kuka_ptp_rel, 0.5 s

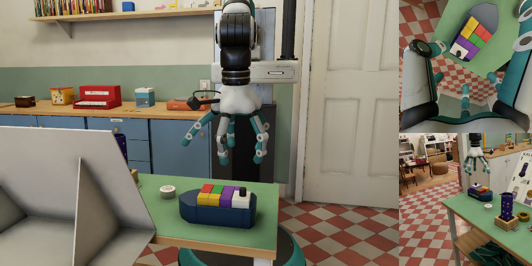R joints -3 54 73 1 56 -158, 703 34 168, -6 0 -100, -94 34 5, 102, tips 0 -58 146, 111 -37 129, 35 48 147, -34 48 147, -57 -18 147. Torso joints 745. Camera 1391 91 379, -95 -19 -24, -19 98 -2

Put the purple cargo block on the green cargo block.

END
